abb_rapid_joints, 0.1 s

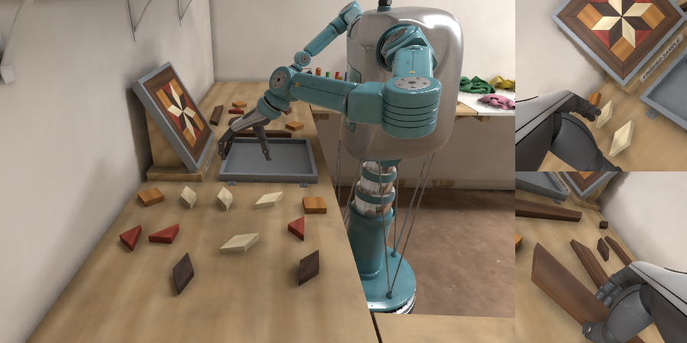R joints 38 103 -69 115 90 -14 -8, 360 -459 63, 0 0 -100, 94 33 0, 34, tips 15 23 124, 21 72 125, 4 72 125. L joints 56 76 -56 126 52 -63 48, 462 316 142, 0 0 -100, -99 10 0, 96, tips 15 12 123, 21 -106 124, 4 -106 125. Torso joints 296. Base. Camera 390 1122 519, 5 -88 -47, -100 -5 0
T_ROB_R: MoveAbsJ [37.9,103.4,-69.4,115.3,90.4,-13.5,-8.4], vmax, fine, tool0;
T_ROB_R: g_MoveTo 34.2;
T_ROB_R: Set_thumb [15.0,22.9,124.0];
T_ROB_R: Set_index [20.6,71.8,125.1];
T_ROB_R: Set_middle [3.9,72.2,125.2];
T_ROB_L: MoveAbsJ [56.3,76.1,-56.4,126.2,52.1,-62.9,47.9], vmax, fine, tool0;
T_ROB_L: g_MoveTo 96.0;
T_ROB_L: Set_thumb [15.1,12.0,123.1];
T_ROB_L: Set_index [21.2,-105.7,124.2];
T_ROB_L: Set_middle [4.1,-106.2,125.3];
Set_torso [296.1];
Set_base [0.0,0.0,0.0];

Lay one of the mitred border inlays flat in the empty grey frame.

T_ROB_R: MoveAbsJ [39.5,100.7,-66.8,121.5,64.4,-19.9,20.8], vmax, fine, tool0;
T_ROB_R: g_MoveTo 19.5;
T_ROB_R: Set_thumb [16.4,40.8,119.9];
T_ROB_R: Set_index [20.7,60.2,122.7];
T_ROB_R: Set_middle [4.2,66.1,123.8];
Set_base [-0.2,-0.1,0.0];
